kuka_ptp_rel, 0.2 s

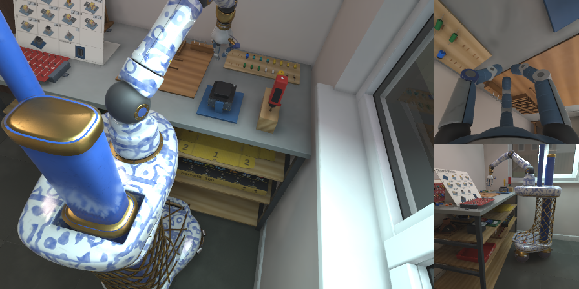R joints 26 46 17 78 -10 49 -121, 641 -134 968, 18 4 -98, -38 92 -3, 19, tips 0 -18 147, 15 9 147, -15 9 147. Torso joints 584. Base. Camera -395 -291 1628, 62 6 -78, 22 -97 10

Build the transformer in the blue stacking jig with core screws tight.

PTP_REL {A1 -5.73, A2 4.40, A3 -2.12, A4 -7.77, A5 0.47, A6 -0.33, A7 9.30}
GRIP(18.7)
